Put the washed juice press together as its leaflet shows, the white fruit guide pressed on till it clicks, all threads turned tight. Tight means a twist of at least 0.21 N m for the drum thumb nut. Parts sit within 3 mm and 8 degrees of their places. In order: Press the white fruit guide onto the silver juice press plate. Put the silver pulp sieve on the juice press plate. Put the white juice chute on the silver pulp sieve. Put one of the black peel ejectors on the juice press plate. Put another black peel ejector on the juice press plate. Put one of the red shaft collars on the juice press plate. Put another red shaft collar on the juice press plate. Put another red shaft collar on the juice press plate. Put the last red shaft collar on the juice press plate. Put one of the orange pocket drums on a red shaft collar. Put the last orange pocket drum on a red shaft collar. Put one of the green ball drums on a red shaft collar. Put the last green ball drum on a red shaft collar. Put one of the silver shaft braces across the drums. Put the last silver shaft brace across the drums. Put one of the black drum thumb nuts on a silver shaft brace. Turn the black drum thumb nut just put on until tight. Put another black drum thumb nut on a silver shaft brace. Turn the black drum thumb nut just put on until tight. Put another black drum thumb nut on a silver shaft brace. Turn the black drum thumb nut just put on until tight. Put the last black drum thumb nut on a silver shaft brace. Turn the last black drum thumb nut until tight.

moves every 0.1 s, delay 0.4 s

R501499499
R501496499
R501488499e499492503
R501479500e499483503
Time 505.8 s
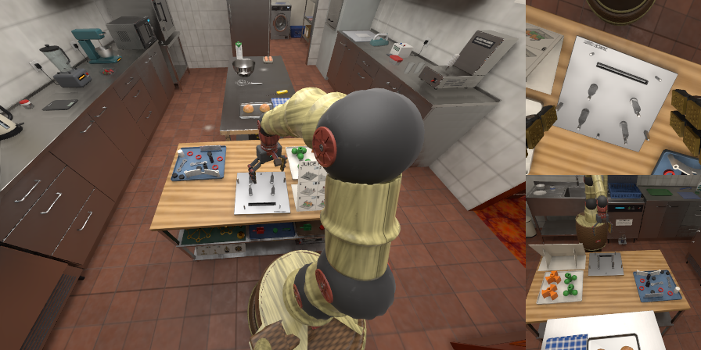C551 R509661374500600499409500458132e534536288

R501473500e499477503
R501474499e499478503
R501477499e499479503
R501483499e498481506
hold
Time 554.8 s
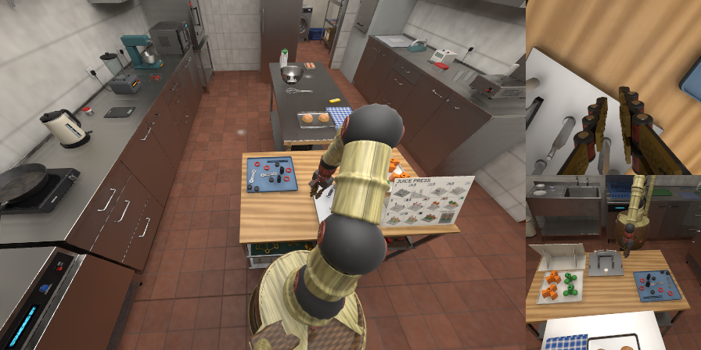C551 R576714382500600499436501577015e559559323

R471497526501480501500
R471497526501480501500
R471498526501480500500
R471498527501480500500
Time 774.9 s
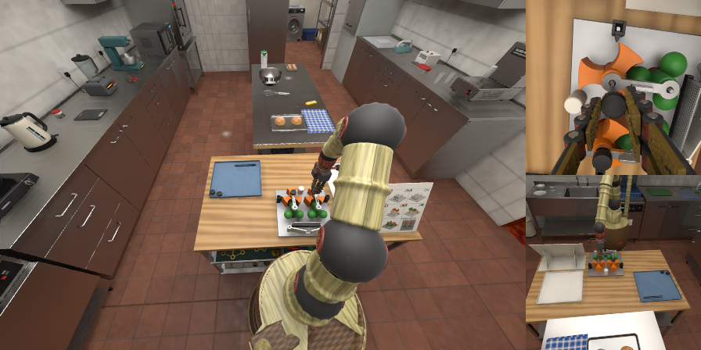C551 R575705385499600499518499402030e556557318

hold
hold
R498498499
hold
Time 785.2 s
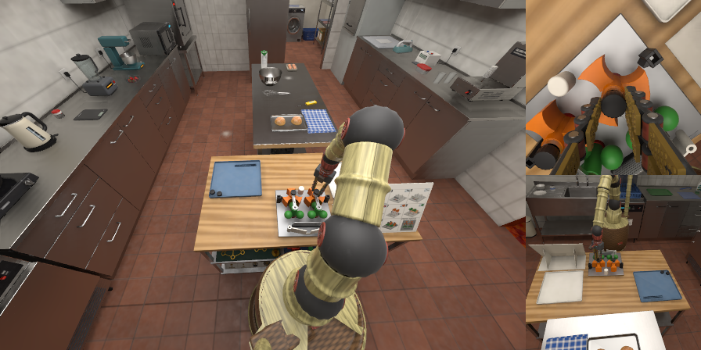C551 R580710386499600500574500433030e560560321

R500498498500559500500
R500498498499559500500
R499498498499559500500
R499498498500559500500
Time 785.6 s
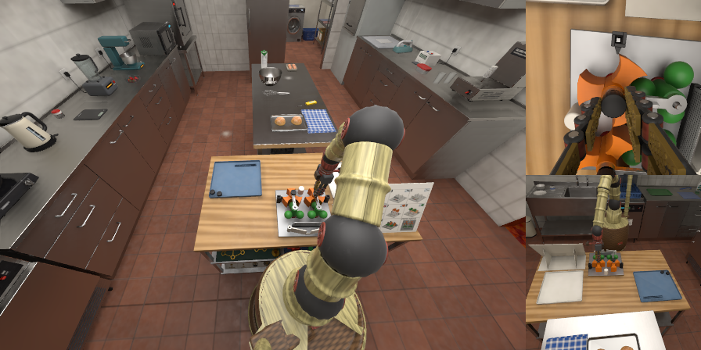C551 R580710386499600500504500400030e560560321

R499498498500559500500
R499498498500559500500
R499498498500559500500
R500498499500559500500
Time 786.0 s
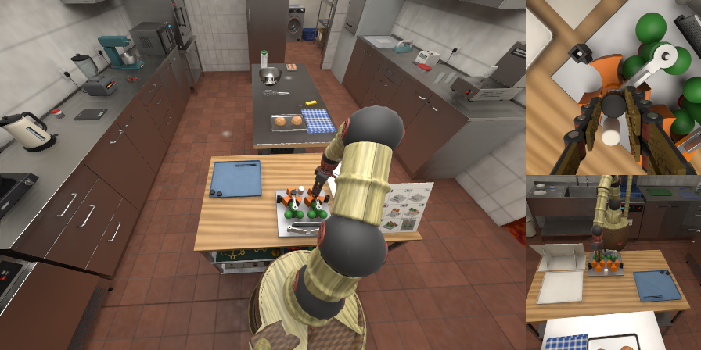C551 R580710386500600500430500429030e560560321

R500498499500559500500
R500498499500559500500
R500498499501559500500
R500498499501559500500
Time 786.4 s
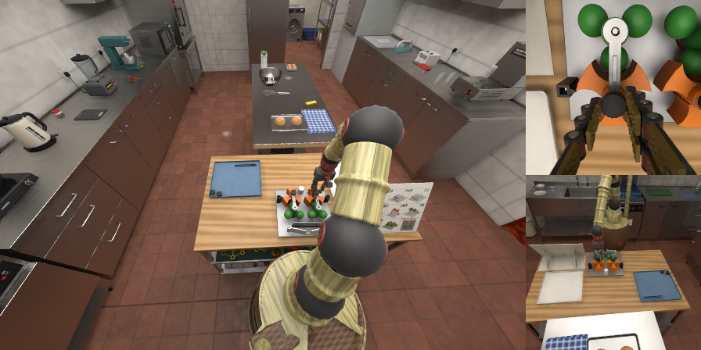C551 R579710386500600499400500503030e559560321

R500498499500559500500
R500498499500559500500
R500498499501559500500
R500498499501559500500
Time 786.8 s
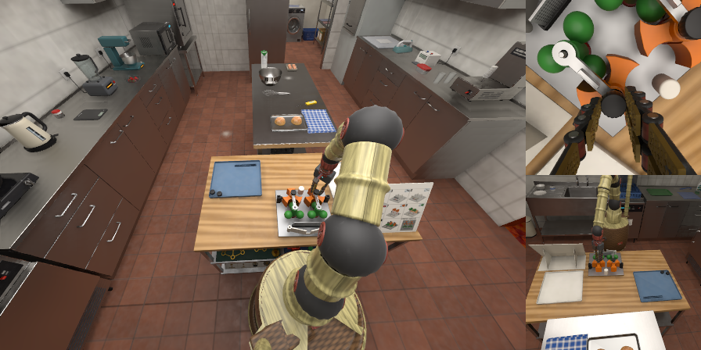C551 R580710386500600499434501575030e560560322

R500498499500559499500
R500498499500559499500
R500498499500559499500
R500498498501559500500
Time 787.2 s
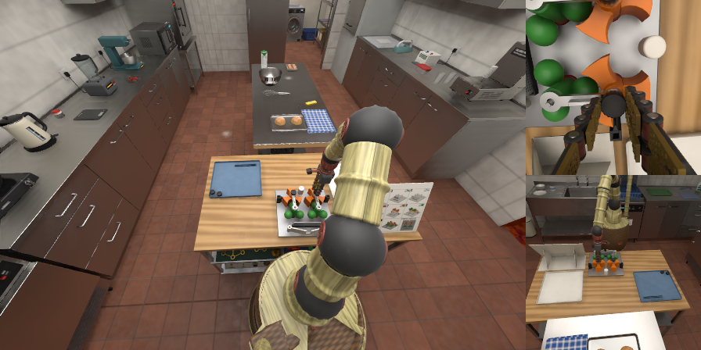C551 R580710386499600499510501600030e560560322

R500498498501559499500
R500498498500555499500
R500498498500536499500
R500498498500515499500
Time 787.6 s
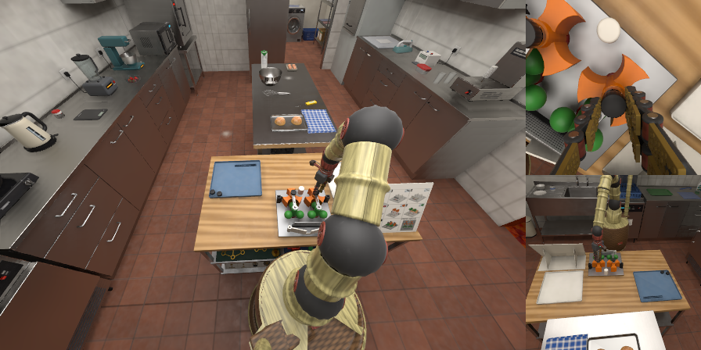C551 R580710386500600499579501561030e560560322

hold
hold
R500498498500499500510
R500498498500499500507
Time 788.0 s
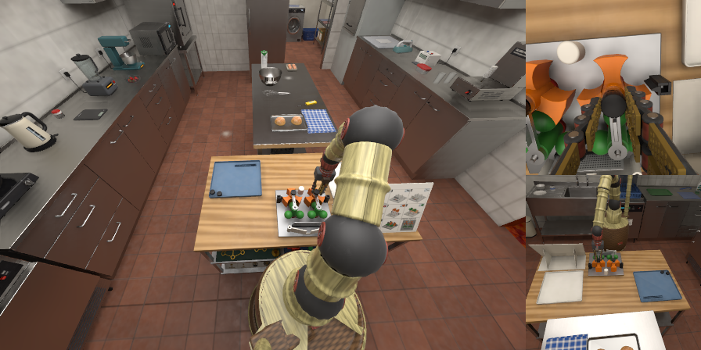C551 R580710386499600499600501494030e560560321

hold
hold
hold
hold
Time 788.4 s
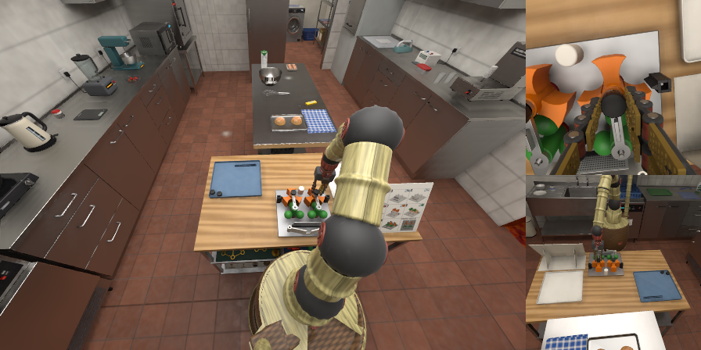C551 R580710386499600500600501492030e560560321

R499499499500496499500
R499498499500477499500
R499498499500456500500
R500498499500444500500
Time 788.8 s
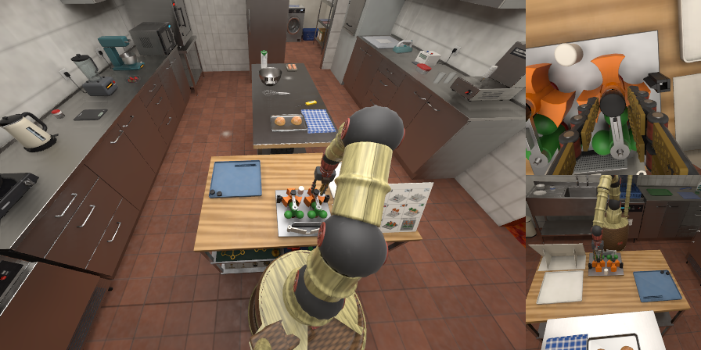C551 R580710386499600499600501492037e560560322

R500498498500442500500
R500498498500441500500
R499497498500441500500
R499498499500441500500
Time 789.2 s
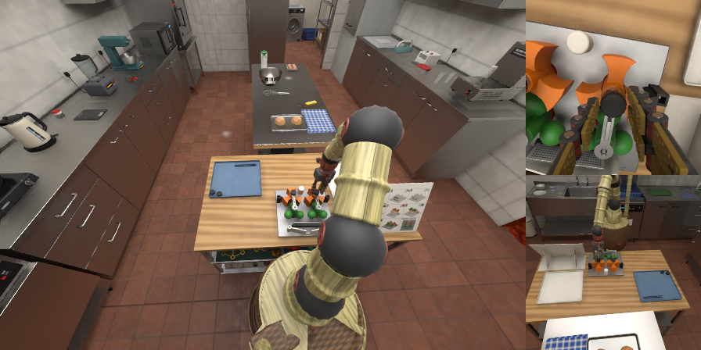C551 R580710386500600499595500531037e560560322

R499498499500441500500
R500498499500441500500
R500498499500442500500
R500498498500442500500
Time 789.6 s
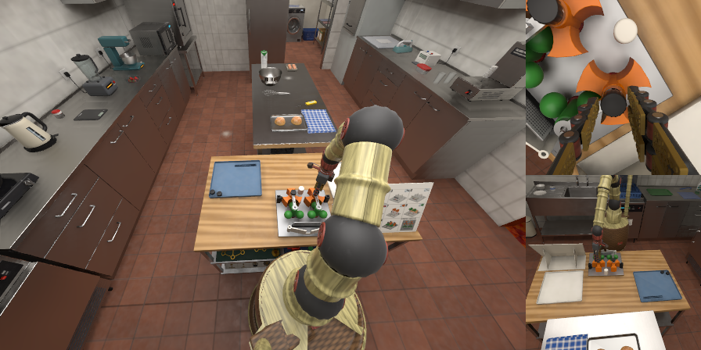C551 R579710386500600499542501591037e560560321

R499498498500441500500
R499498499500441500500
R500498499500441500500
R500498499500441500500
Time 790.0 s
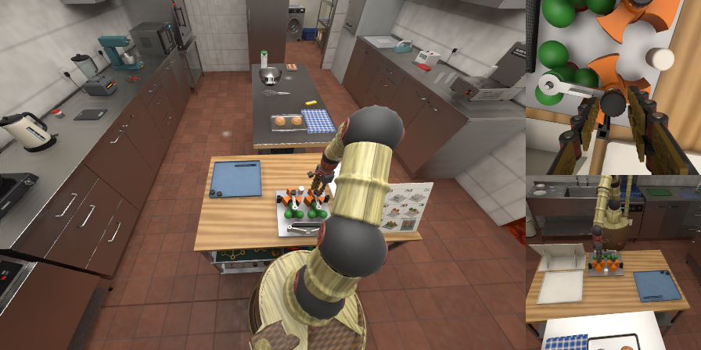C551 R580710386500600499463500593037e560560321

R500498499500441500500
R499498499500441500500
R499499498500441500500
R500499498500441500500
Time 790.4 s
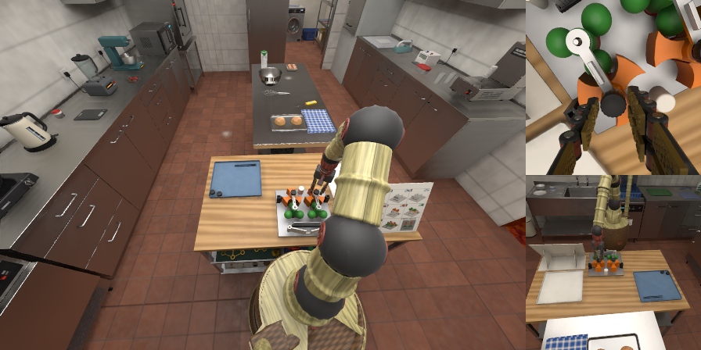C551 R580710386499600499407500536037e560560321

R500498499500441500500
R500498499501442500500
R499498499501442500500
R499498498500441500500
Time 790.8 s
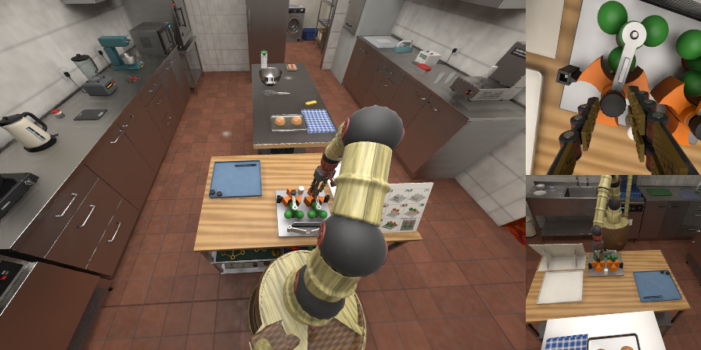C551 R579710386499600499410499456037e560560322

R500498499500441500500
R500498499500441500500
R500499499501441500500
R499498499501441500500
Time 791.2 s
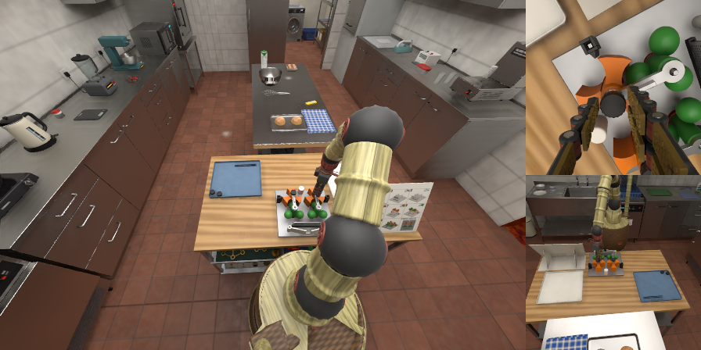C551 R579710386499600499470499405037e560560322

R499498498500445500500
R499498498500464500500
R500498499500485500500
R500498499
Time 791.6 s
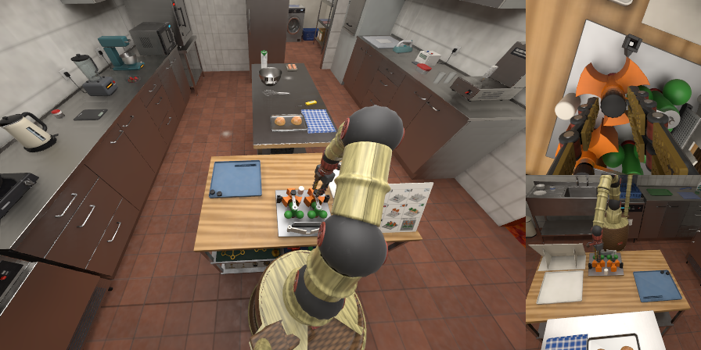C551 R580710386500600499550500413037e560560322

hold
R499499498
R499499498500500500463
hold
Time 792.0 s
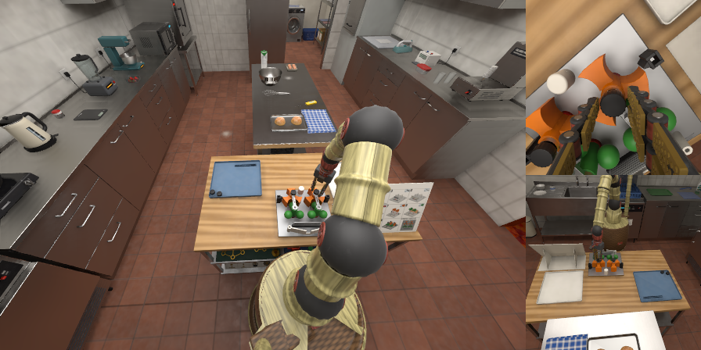C551 R580710386500600499581500441037e560560322

hold
hold
hold
hold
hold
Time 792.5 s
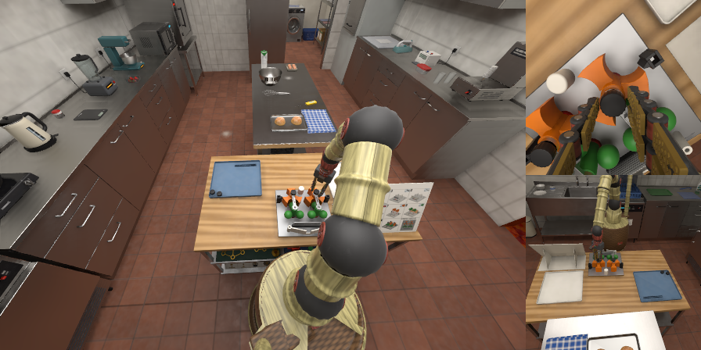C551 R579710386500600499581500441037e560560322

hold
R500498499501512500500
R500498499501534500500
R500498499500552500500
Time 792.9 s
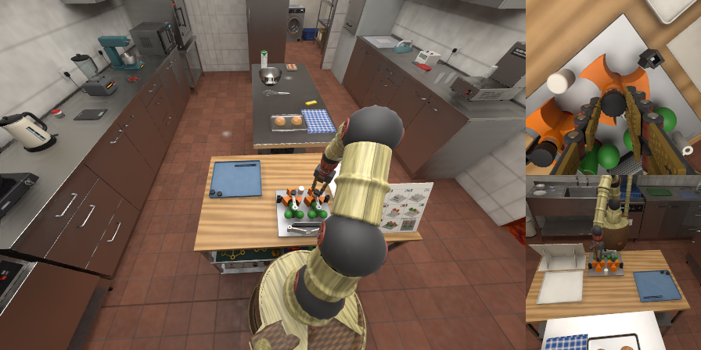C551 R579710386499600499581500441030e560560322

R500498499500558500500
R500498498500559500500
R500498498500559500500
R500498498500559500500
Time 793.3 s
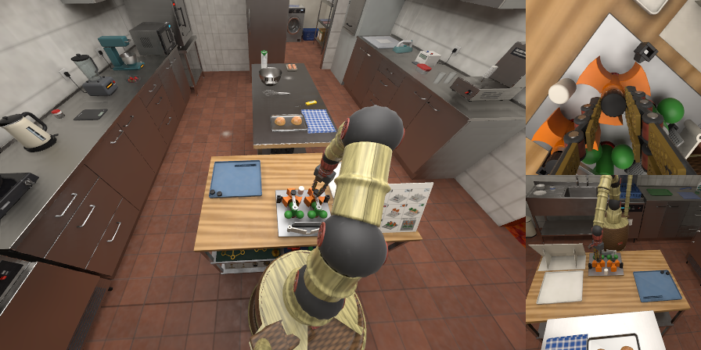C551 R580710386500600499561500420030e560560321

R500498498500559500500
R500498498500559500500
R500498498500559500500
R500498498500559500500
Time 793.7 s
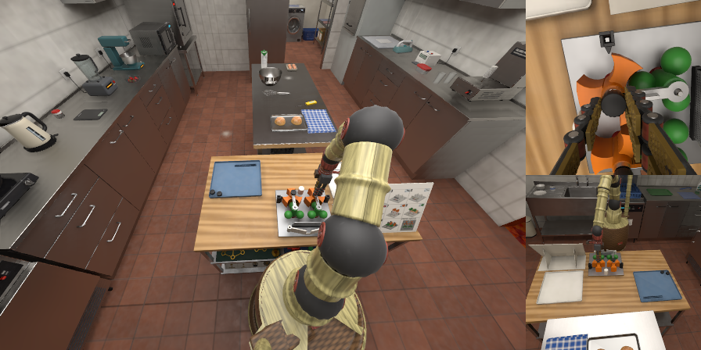C551 R580710386499600499483499401030e560560321

R500498498500559500500
R500498498500559500500
R499498498500559500500
R499498498500559500500
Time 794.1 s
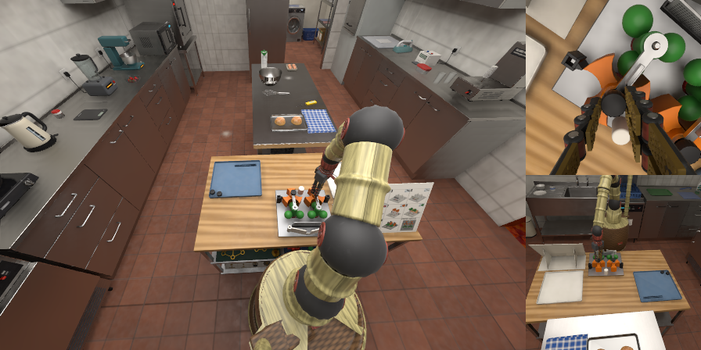C551 R580710386500600500417499445030e560560321

R499498498500559500500
R499498498500559500500
R499498498500559500500
R499498498500559500500
